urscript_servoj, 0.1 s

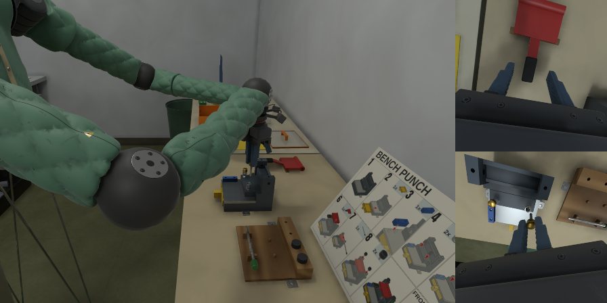R joints 63 7 -76 84 -119 97 39, 756 194 948, 0 -1 -100, 54 -84 1, 15. L joints 35 55 -44 92 -131 70 34, 835 502 869, 37 5 -93, 12 -99 0, 57. Torso joints 812. Base. Camera 700 -637 1349, -2 91 -41, 100 4 3
servoj([1.0986, 0.1220, -1.3199, 1.4612, -2.0716, 1.6848, 0.6827]) # right
rq_move(221) # right
servoj([0.6158, 0.9585, -0.7678, 1.6036, -2.2819, 1.2150, 0.5999]) # left
rq_move(123) # left
set_torso([0.812])
set_base([0.000, 0.000, 0.0000])

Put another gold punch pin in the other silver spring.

servoj([1.0938, 0.1173, -1.3258, 1.4638, -2.0783, 1.6745, 0.6790]) # right
rq_move(255) # right
set_base([0.000, 0.000, 0.0002])
